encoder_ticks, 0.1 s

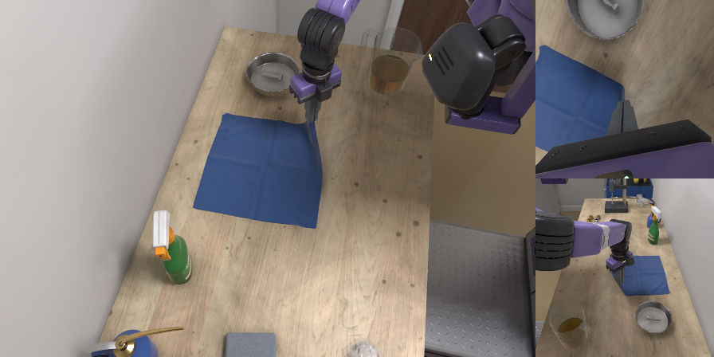R joints 61 105 -111 133 87 -65 117, 666 -38 78, 0 0 -100, -74 -67 0, 1. Torso joints 481. Camera 608 677 950, 12 -50 -86, -98 -22 -1
2745,3238,789,3556,3037,1306,3379,1,481

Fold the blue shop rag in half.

2706,3258,830,3496,3108,1286,3442,0,482
